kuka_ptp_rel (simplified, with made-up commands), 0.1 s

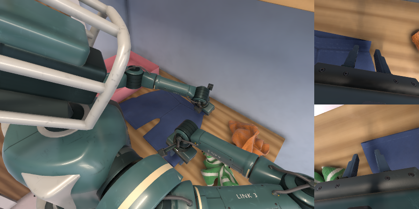R joints 89 46 -108 135 -105 73 -86, 298 -131 819, 1 7 -100, 6 100 7, 41. L joints 77 -4 -91 56 -128 72 62, 610 -54 808, 47 4 -88, -6 -100 -8, 40. Torso joints 332. Base. Camera 2 -289 1475, 50 48 -72, 70 -71 2

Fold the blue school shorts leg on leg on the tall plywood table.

R: PTP_REL {A1 -0.29, A2 -0.19, A3 -0.17, A4 -0.19, A5 -0.39, A6 -0.15, A7 0.10}
L: PTP_REL {A1 -0.21, A2 -0.12, A3 -0.07, A4 -0.48, A5 -0.07, A6 -0.35, A7 -0.18}
